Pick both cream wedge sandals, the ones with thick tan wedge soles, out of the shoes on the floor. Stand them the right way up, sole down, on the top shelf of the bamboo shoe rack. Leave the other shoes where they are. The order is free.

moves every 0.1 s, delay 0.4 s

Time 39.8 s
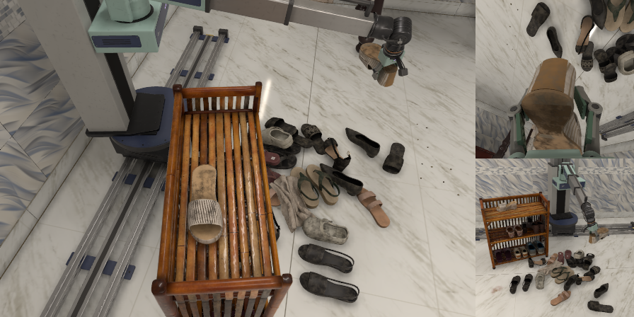C553 R648703511518595526405524478063e613646501

R494490490500501500500
R488482480499503499500
R483475470497505498500
R477469458494507497500
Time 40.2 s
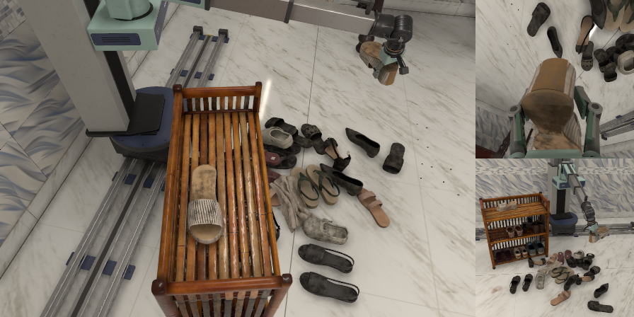C553 R648702511518595526405524478063e613645501

R472467449489508497500
R469469444485510498500
R467472442481511498500
R466475440479511498500
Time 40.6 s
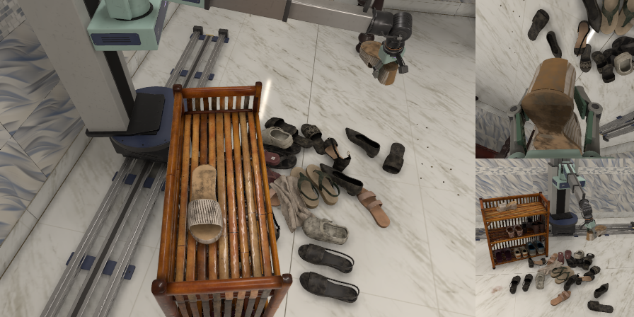C553 R644696505520595524405525480063e609641497

R465477439478511498500
R465477439477512499500
R464478438477512499500
R464479437477512499500
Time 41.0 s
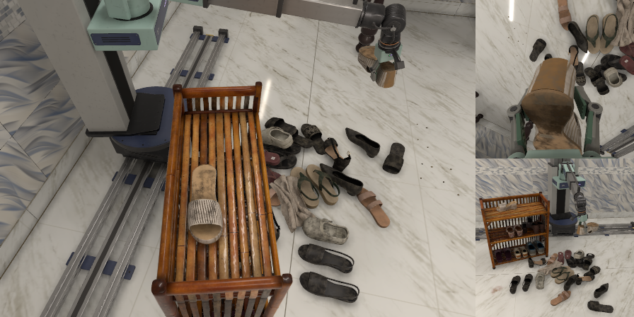C553 R634686487524597505404524487063e597631491

R463480437477511498500
R463480437477511498500
R462480437477511498500
R461481437477510499500
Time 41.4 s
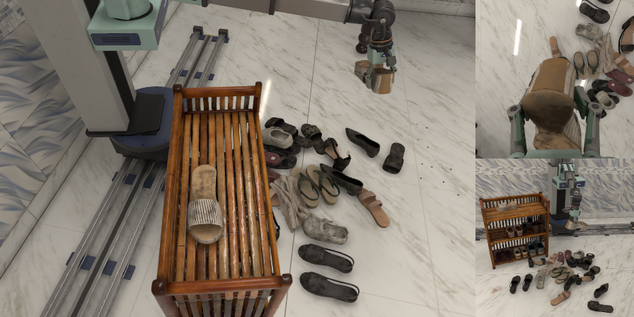C553 R622679467524594477403523493063e586625487

R461482437477510499500
R461482436478509499500
R461483437478509500500
R460483437478508500500
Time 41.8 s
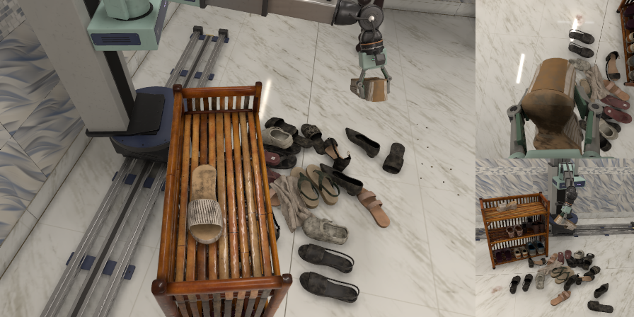C553 R609673446521585451403524499063e575624483

R460483438478508500500
R459483438478507501500
R459484438478506501500
R459485438479506502500
